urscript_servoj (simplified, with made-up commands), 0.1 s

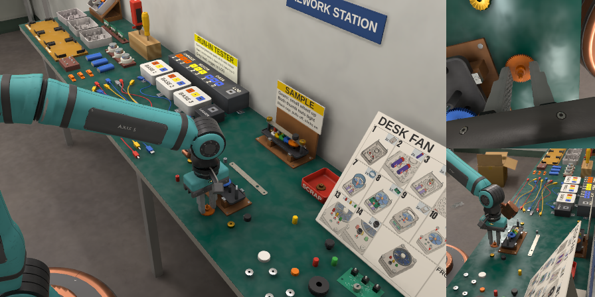R joints 34 -4 119 0 65 -109, 490 -293 817, -1 0 -100, -96 26 1, 23. Camera -124 -869 1639, 61 52 -60, 64 -76 0
servoj([0.5978, -0.0703, 2.0831, -0.0023, 1.1310, -1.9004])
rq_move(201)

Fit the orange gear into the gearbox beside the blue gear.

servoj([0.5975, -0.0692, 2.0825, -0.0022, 1.1319, -1.9002])
rq_move(254)
